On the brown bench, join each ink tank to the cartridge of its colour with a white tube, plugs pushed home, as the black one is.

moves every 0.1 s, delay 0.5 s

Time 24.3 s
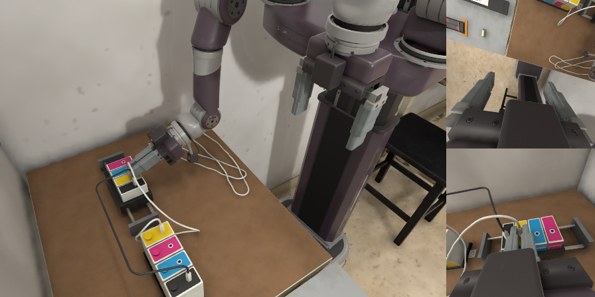C543 R443642380422539451447500585009e498552418 L540575342500600500438500579094e574464369

R502509501
R502508502
hold
hold
hold
R501504501
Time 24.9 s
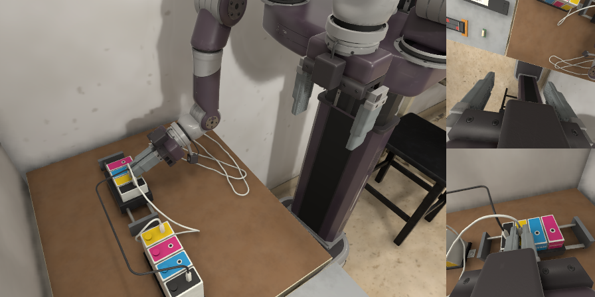C543 R442643380422538451447500585009e498553418 L540575342500600500438500579094e574464369

R501501501
R501500501
R501499501
hold
R501498501500500500510
R501498501500500500508
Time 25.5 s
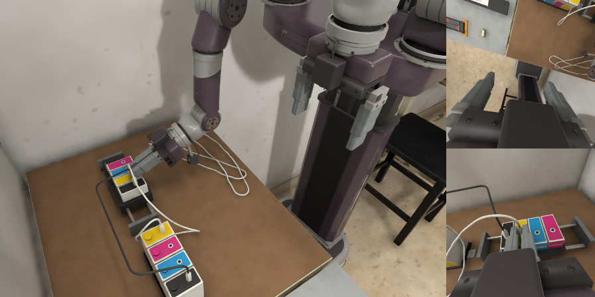C543 R443643380422539451447500585009e498553418 L540575342500600500438500578094e574464369

hold
hold
hold
hold
R504498503
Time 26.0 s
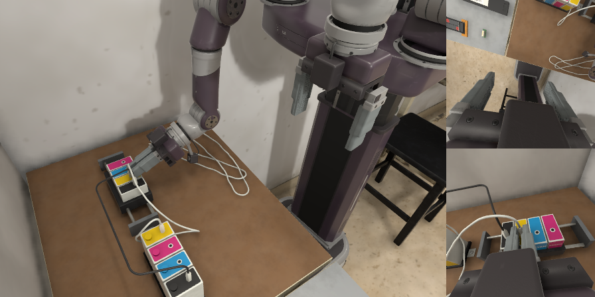C543 R443643380422540451447500585017e498552418 L540575342500600500438500578094e574464369

R509495506
R517489511
R523484515501500500500
R523488519509497497500
R520495520518493493500
R517500521523490490500
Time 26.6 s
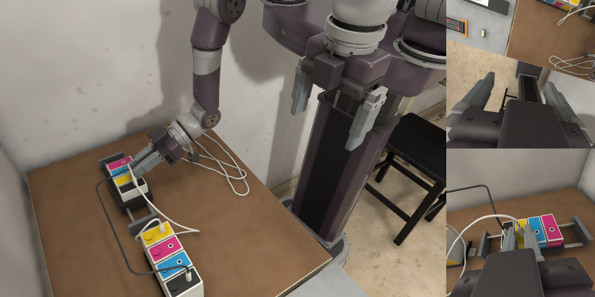C543 R444642381423541451447500585017e498551418 L540575342500600500438500579094e574464369

R514503521524488489503
R514505522524487487500
R515505523524487485500
R517505526523487484500
R518505527521487483500
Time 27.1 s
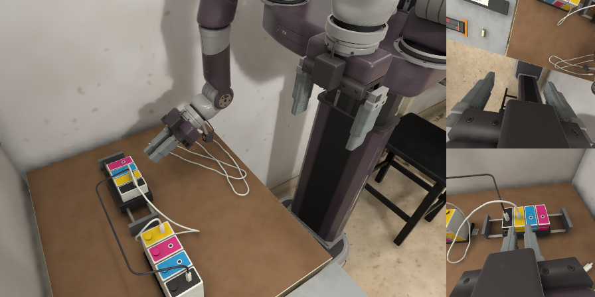C543 R455638390431557455439488578017e499536420 L540575342500600500438500578094e574464369

R519506528520487481500
R519506529520487480500
R518506530520486480500
R518506528519486481500
R517506527519484484500
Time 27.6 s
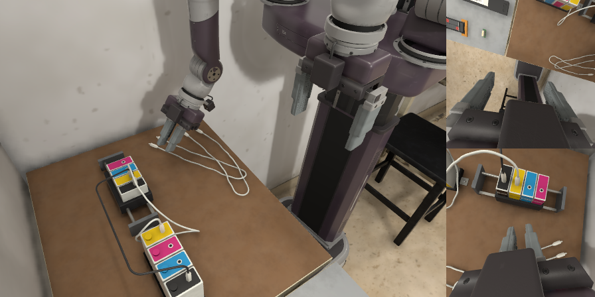C543 R463641403459587472418479554020e494521424 L540575342500600500438500578094e574464369

R515505526519482488500
R510504525520480495500
R507504521519478501500
R504504519518476505500
R504504517518476506500
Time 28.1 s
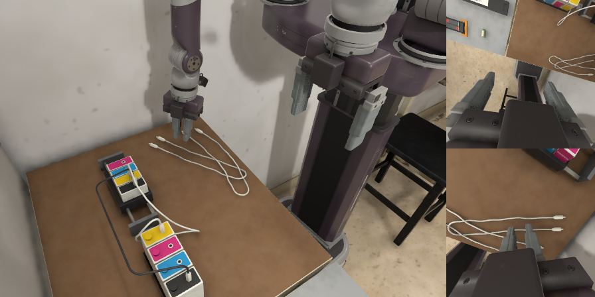C543 R473644416496600498403496526020e489519426 L540575342500600500438500579094e574464369

R503504515518476506500
R502505514517475506500
R501505512517475506500
R501505511517475507500e516519485
R501506509516476507500
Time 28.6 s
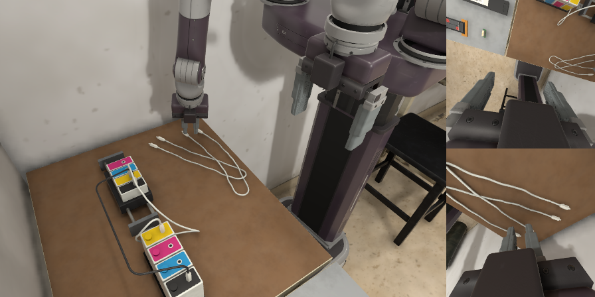C543 R477647428488594531402494480020e498525424 L540575342500600500438500578094e574464369

R500508508514478506500
R501509506510484505500
R501509504506491503500
R501506502503496501500
hold
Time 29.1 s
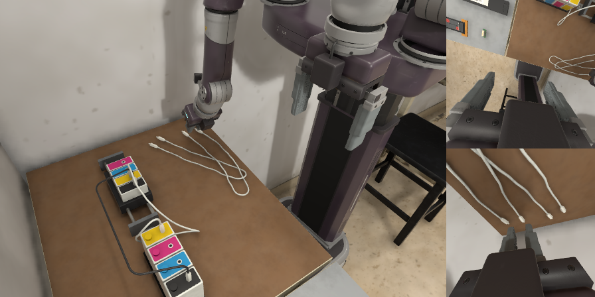C543 R477650434464581546418496442020e507535417 L540575342500600500438500579094e574464369

hold
hold
R498501504
R494504508
R490509512
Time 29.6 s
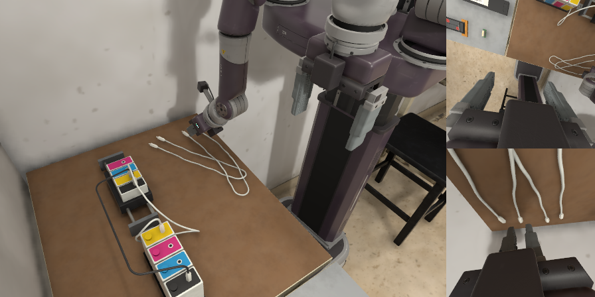C543 R477654435453574548429500430020e511542415 L540575342500600500438500579094e574464369

R486512515
R487513515
R490513512
R495512507500500501500
R498509504
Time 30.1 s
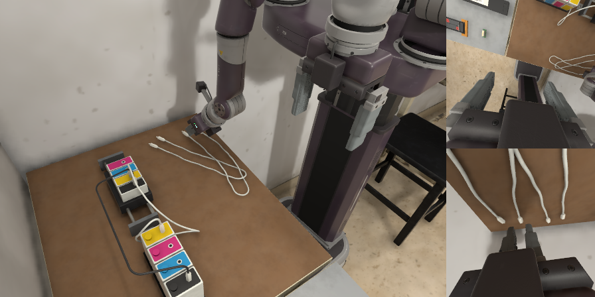C543 R474656439454575548429501430020e508544417 L540575342500600500438500579094e574464369

R500506502
R500503500
hold
R501502500499500500480
hold
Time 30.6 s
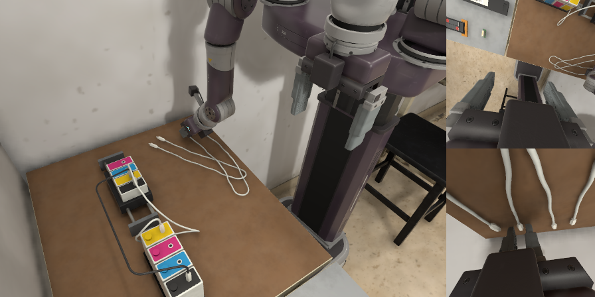C543 R470662443453574548428500430020e504551421 L540575342500600500438500578094e574464369

hold
hold
hold
hold
R499496500
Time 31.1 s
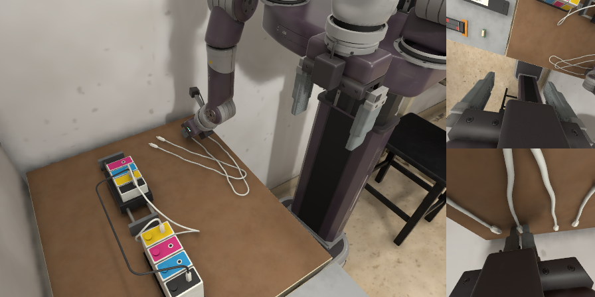C543 R471663443453574548428500430009e504552421 L540575342500600500438500579094e574464369

R499489499498501500500
R501477499497504499500e496474499 Le500499500
R503468496494508499500e494462498 Le500498500
R505470490488513498500
R506477484484518497500
R507482479482522496500
R507485474481522495500
R508486469481522495500
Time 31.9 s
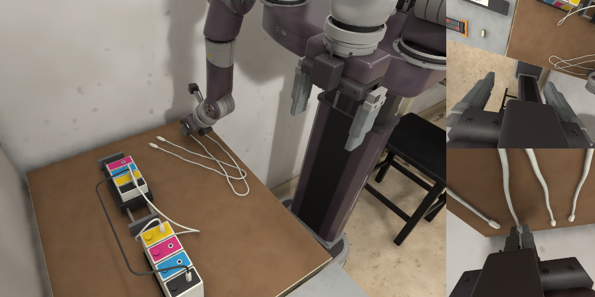C543 R470656442455576547426498433009e503541421 L540575342500600500438500578094e574464369

R509487465482522494500
R510487460482522493500
R510488457482522492500
R510489455482521491500
R510490453482520491500
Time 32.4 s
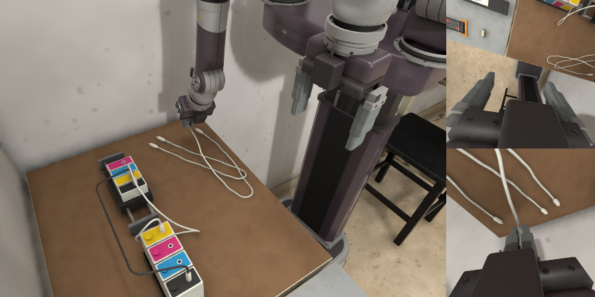C543 R474646431474590533408486464009e501525423 L540575342500600500438500578094e574464369

R508490447482518497500
R507490441481515504500
R507490436479514508500
R507490433477514510500
R506492432478515511500
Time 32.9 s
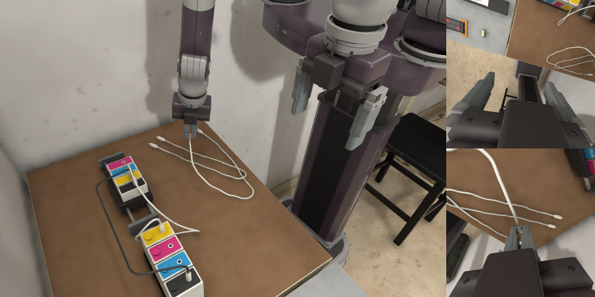C543 R478640409494599510400494506009e494514415 L540575342500600500438500579094e574464369

R504493432480515512500
R501494433481517512500
R498495438482519512500
R497496446482521511500
R496497454482521510500
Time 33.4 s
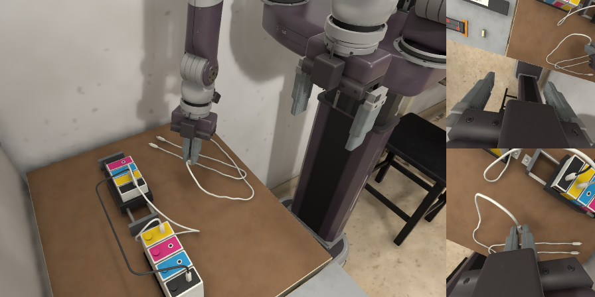C543 R481635377483596477407492536009e504514406 L540575342500600500438500578094e574464369

R493499460482521508500
R490502464483519507500
R490503474488514505500
R492503485494507502500
R496501494
